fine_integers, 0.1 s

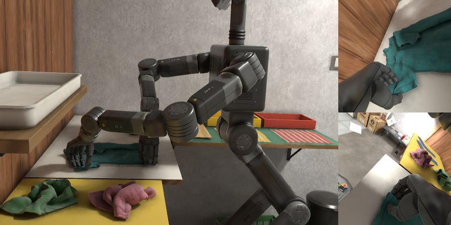R 320 93 815, 0 -4 -100, -1 100 -4, 24, tips 15 28 124, 21 68 125, 4 65 125, -13 65 122, -28 67 109. L 575 161 815, 1 -1 -100, -58 81 -1, 27, tips 15 -25 124, 21 -67 125, 4 -67 125, -13 -68 122, -28 -70 109. Base. Camera 391 1409 1283, -9 -97 -20, -100 8 5
32009,9290,81516,139,-31363,689,2364,1492,2789,12400,2113,6790,12502,411,6516,12505,-1283,6520,12173,-2801,6728,10932,57505,16052,81549,-9560,29889,-110,2730,1531,-2474,12405,2109,-6674,12514,380,-6735,12479,-1251,-6815,12153,-2763,-7038,10934,0,0,0

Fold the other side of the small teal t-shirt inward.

32036,8754,81213,129,-31358,829,1703,1486,3018,12402,2112,6417,12502,410,6138,12507,-1283,6017,12174,-2743,6172,10931,57613,15848,81312,-9576,29908,-19,2123,1529,-2710,12405,2112,-6277,12516,381,-6339,12480,-1252,-6312,12154,-2764,-6534,10934,0,6,5
